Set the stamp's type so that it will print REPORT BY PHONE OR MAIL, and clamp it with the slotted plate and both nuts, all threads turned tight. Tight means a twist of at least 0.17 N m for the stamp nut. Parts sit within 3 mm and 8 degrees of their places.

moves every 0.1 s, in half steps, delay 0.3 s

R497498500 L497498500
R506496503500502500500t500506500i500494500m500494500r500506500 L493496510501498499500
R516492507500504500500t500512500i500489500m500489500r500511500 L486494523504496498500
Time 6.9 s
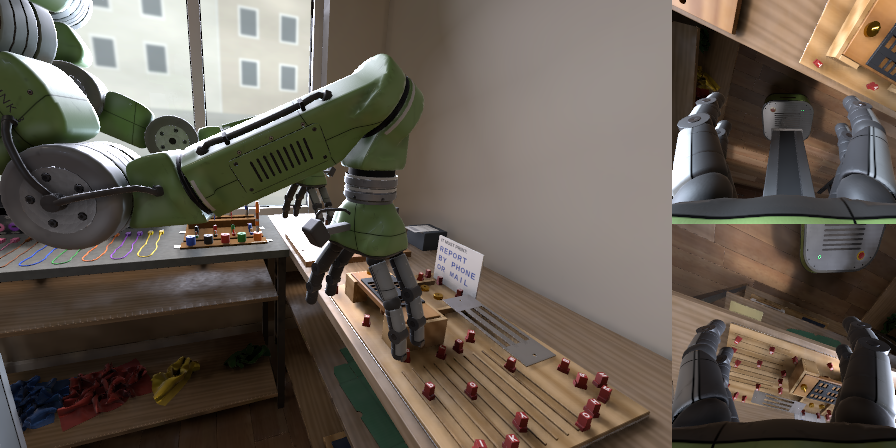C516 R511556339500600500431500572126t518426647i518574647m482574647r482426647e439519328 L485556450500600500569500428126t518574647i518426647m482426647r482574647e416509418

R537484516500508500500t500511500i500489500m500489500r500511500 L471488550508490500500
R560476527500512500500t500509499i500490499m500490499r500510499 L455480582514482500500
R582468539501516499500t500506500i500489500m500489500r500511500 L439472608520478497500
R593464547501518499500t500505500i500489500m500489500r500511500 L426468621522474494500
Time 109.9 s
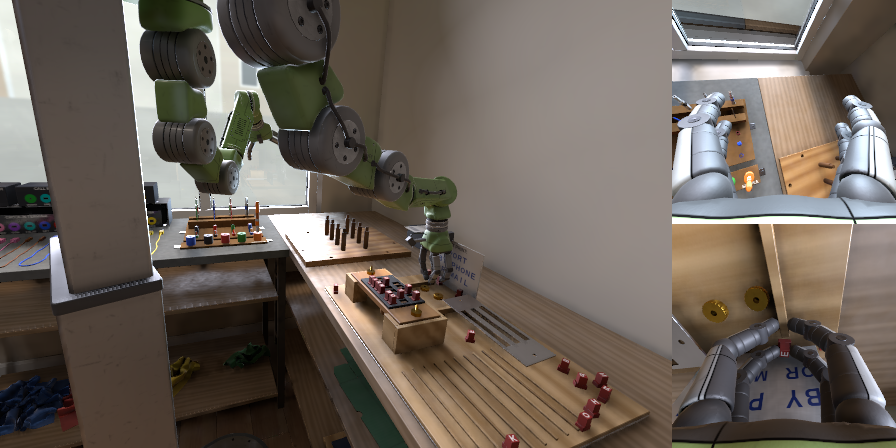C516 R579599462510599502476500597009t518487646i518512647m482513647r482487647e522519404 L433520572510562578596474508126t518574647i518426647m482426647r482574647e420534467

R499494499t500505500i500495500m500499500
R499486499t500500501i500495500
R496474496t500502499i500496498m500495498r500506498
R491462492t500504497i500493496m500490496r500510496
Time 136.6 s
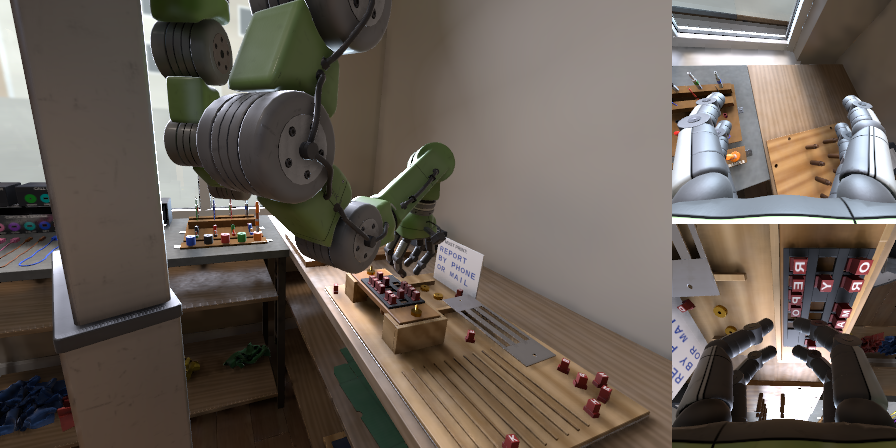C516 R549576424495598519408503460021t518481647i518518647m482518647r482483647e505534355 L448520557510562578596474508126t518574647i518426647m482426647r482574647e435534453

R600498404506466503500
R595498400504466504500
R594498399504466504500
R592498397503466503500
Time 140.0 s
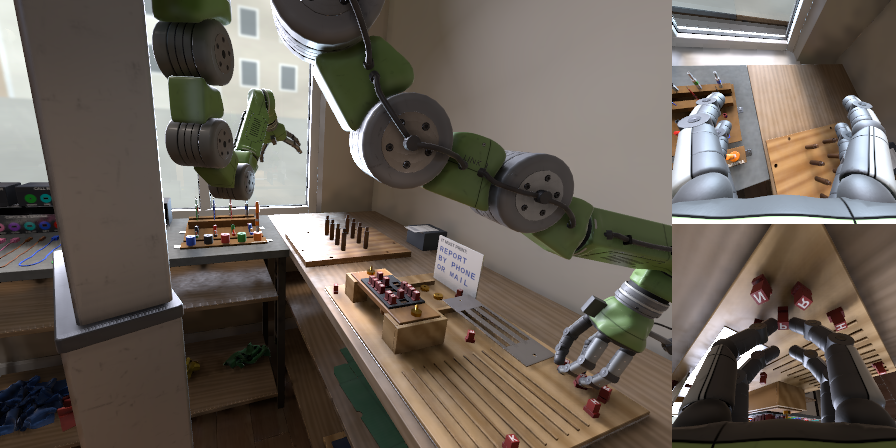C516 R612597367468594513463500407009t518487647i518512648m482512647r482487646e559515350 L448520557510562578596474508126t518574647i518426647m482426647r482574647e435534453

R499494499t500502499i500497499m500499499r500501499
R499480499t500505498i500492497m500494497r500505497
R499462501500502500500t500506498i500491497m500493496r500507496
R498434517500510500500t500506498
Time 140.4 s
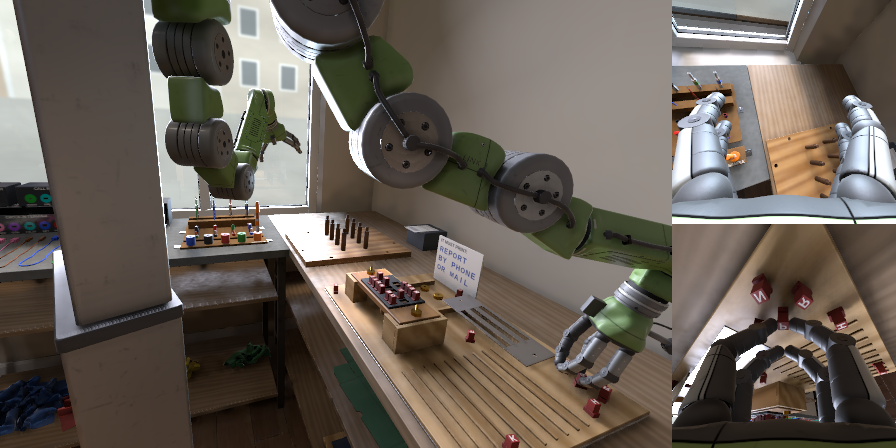C516 R612597367468594513463500407011t518486647i518513647m482507647r482493647e559515350 L448520557510562578596474508126t518574647i518426647m482426647r482574647e435534453

R497408538500522500500e485472510 Le501502501
R496390574500542500500
R491386605501560501500
R480398628501574501500
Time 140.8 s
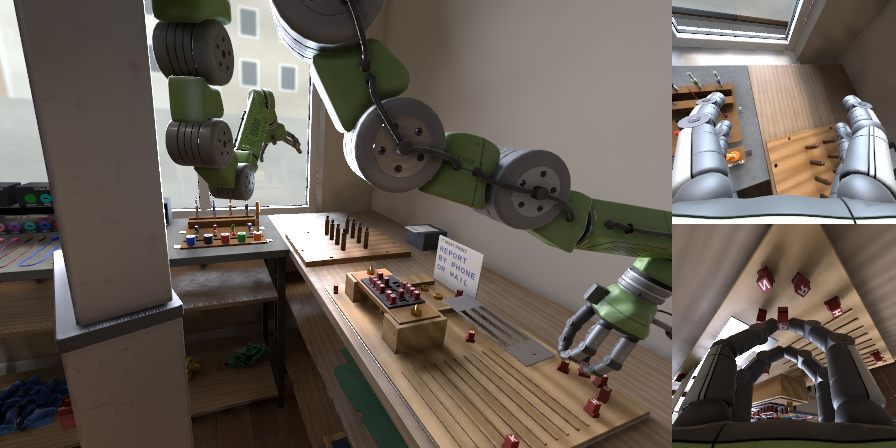C516 R613589368469594514460500409008t518488646i518512646m482506646r482494646e557514350 L448520557510562578596474508126t518574647i518426647m482426647r482574647e435534453

R466416637501584501500
R445448633503588503500
R425474622503588503500
R405492603503586503500
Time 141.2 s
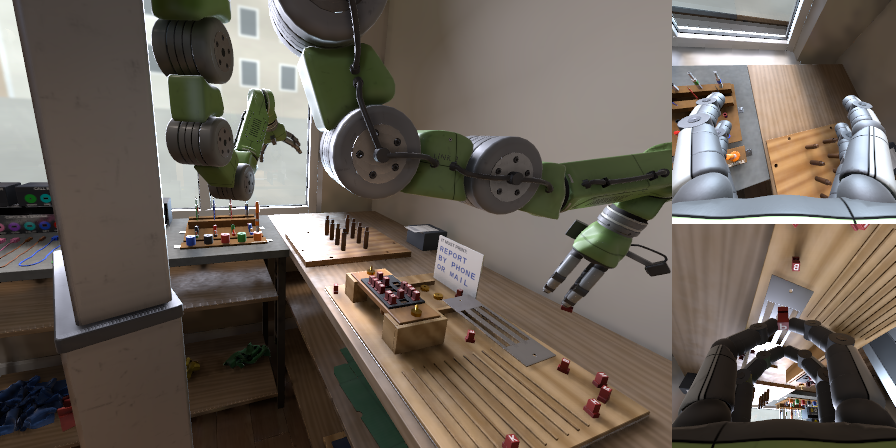C516 R611566389478594525427501432008t518488646i518512646m482506646r482494646e550512356 L448520557510562578596474508126t518574647i518426647m482426647r482574647e435534453

R390498583501586501500
R378500558501586501500
R371500537503586503500
R366500513503588503500
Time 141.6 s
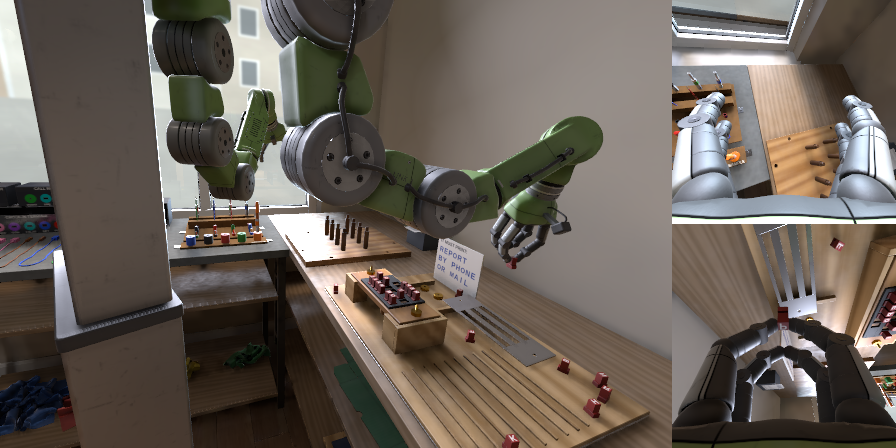C516 R597559416497594533401501490008t518488646i518512646m482506646r482494646e533524362 L448520557510562578596474508126t518574647i518426647m482426647r482574647e435534453

R367504495501586501500
R372524477501584501500
R382546467500578503500
R409558465500562503500
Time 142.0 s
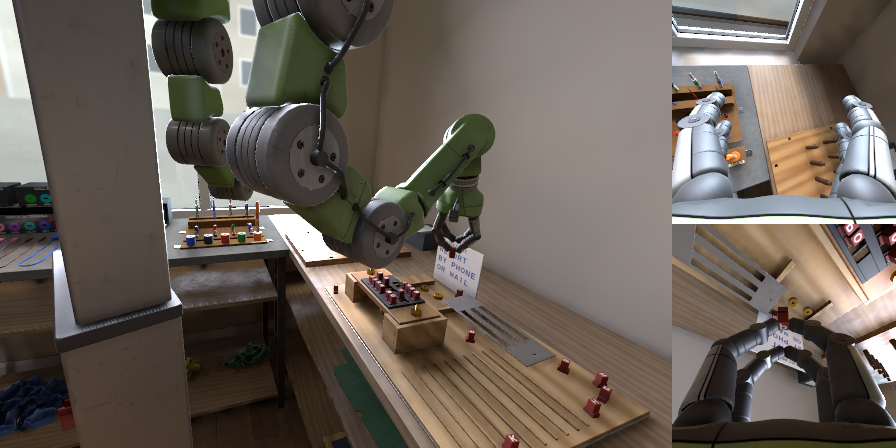C516 R570559424518594529414501552008t518488646i518512646m482506646r482494646e510535358 L448520557510562578596474508126t518574647i518426647m482426647r482574647e435534453

R439560472500542503500
R468552481500522503500
R488538492
R497524497
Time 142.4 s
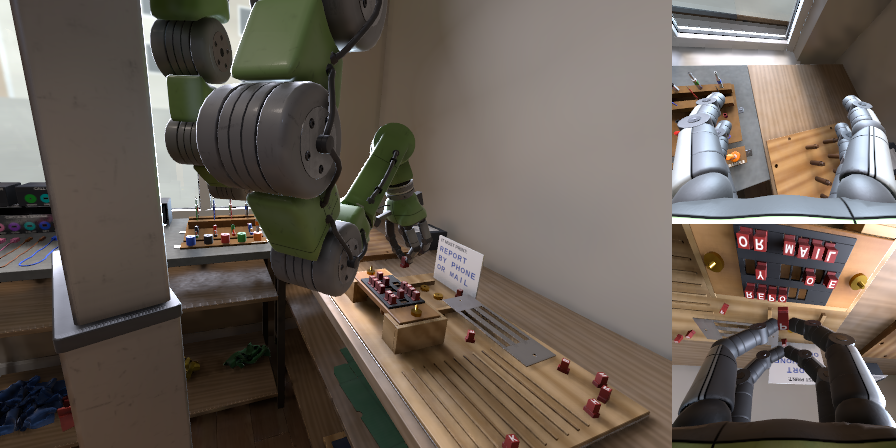C516 R546567418532594516454500589008t518488646i518512646m482506646r482494646e496540345 L448520557510562578596474508126t518574647i518426647m482426647r482574647e435534453

R499514499500500500500
R500506497
R500502497
hold
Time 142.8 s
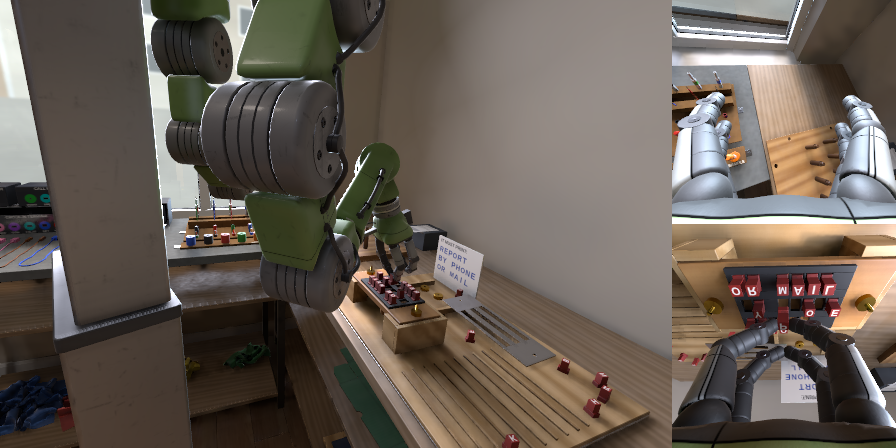C516 R542575416532594513463500593008t518488646i518512646m482506646r482494646e494543341 L448520557510562578596474508126t518574647i518426647m482426647r482574647e435534453

hold
hold
hold
hold
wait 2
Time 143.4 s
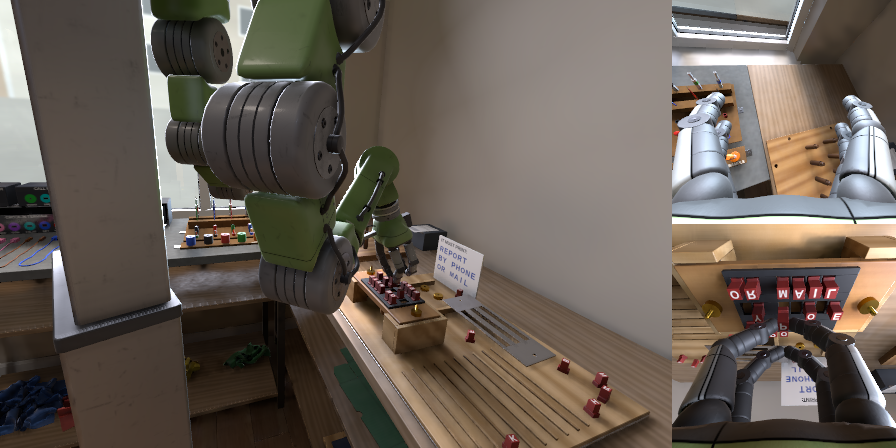C516 R542577416532594512464500593008t518488646i518512646m482506646r482494646e494543341 L448520557510562578596474508126t518574647i518426647m482426647r482574647e435534453

R501500496
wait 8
R500504500499502501500
R501508501
R501508501
R501508499
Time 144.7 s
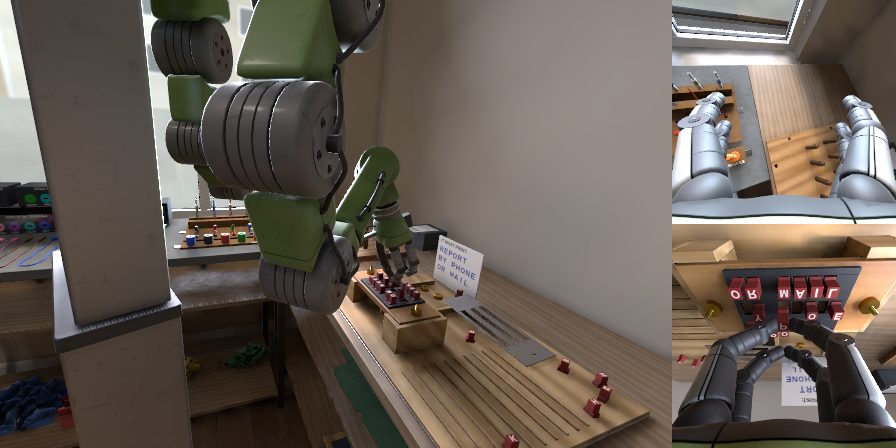C516 R542577416532594512464500593008t518488646i518512646m482506646r482494646e494543341 L448520557510562578596474508126t518574647i518426647m482426647r482574647e435534453

R500508497
R500510497
R500508497
R500506497
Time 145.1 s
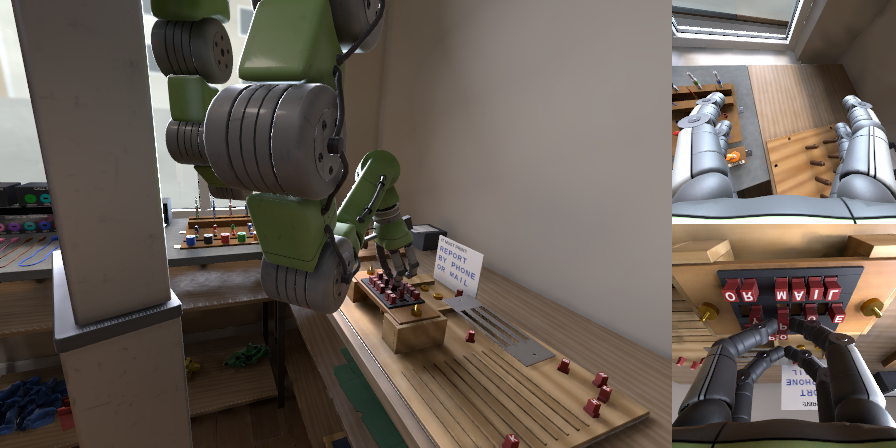C516 R542579417532594511464501593008t518488646i518512646m482506646r482494646e494543342 L448520557510562578596474508126t518574647i518426647m482426647r482574647e435534453

hold
hold
hold
Rt500502499i500496498m500497499r500503499
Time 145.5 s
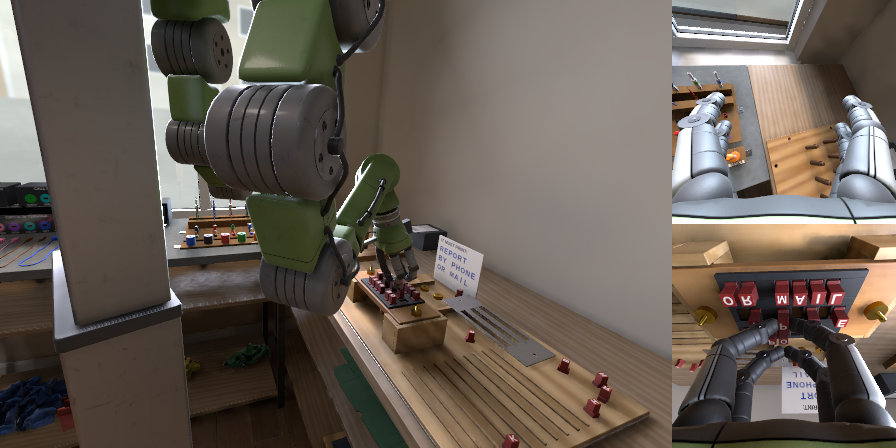C516 R542581417532594511464501593008t518488646i518512646m482506646r482494646e494544341 L448520557510562578596474508126t518574647i518426647m482426647r482574647e435534453

R500500497500498500500t500501500i500499500m500499500r500501500
Rt500499500i500501500m500501500r500499500
Rt500498500i500502500m500502500r500498500
R499498499500502500500t500498500i500503500m500502500r500498500
R499496499t500497500i500504500m500503500r500497500
R500484497t500495500i500507500m500509500r500491500
